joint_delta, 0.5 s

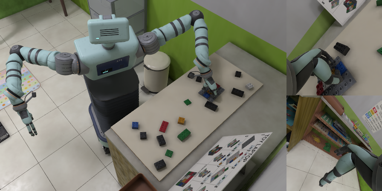R joints -56 50 66 134 107 -63 11, 264 -498 823, 0 0 -100, 100 0 0, 81, tips 13 -10 103, 18 89 104, 3 90 105. L joints 113 120 -105 128 -133 63 -133, 471 443 852, 0 0 -100, -94 -35 0, 16, tips 14 -20 90, 14 -60 92, 5 -36 62. Torso joints 112. Base. Camera 1049 -216 1892, -55 24 -80, 41 91 0

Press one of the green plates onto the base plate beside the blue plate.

R501501499499499500501500 L508404545502462607578512t499508500i499493500m499500500 B500500500
